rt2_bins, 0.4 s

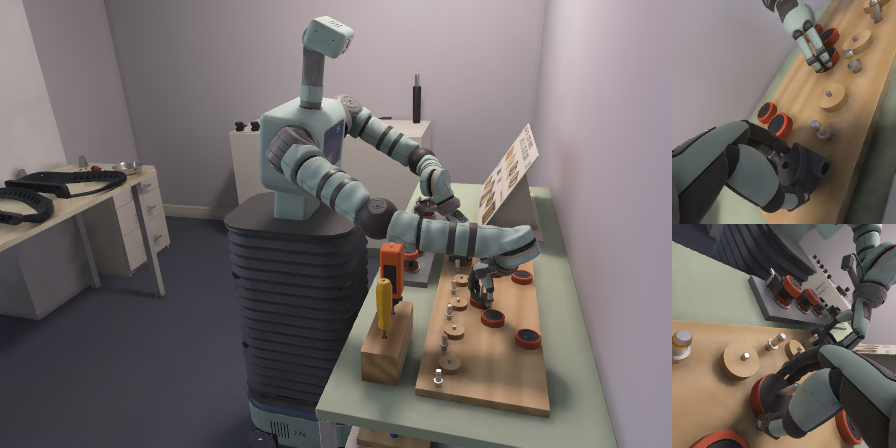R 552 -313 37, 0 1 -100, -50 86 0, 43, tips 13 12 105, 20 68 105, 5 67 105. L 494 -113 47, -1 0 -100, -91 41 1, 34, tips 12 -15 105, 20 -62 105, 5 -62 105. Base. Camera 542 -1339 661, -29 87 -40, 96 29 -5

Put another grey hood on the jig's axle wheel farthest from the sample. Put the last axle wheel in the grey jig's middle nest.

0 128 129 142 128 128 128 166 128 128 128 128 128 128 128 128 128 128 129 140 128 128 128 196 128 128 128 128 128 128 128 128 128 128 128 128
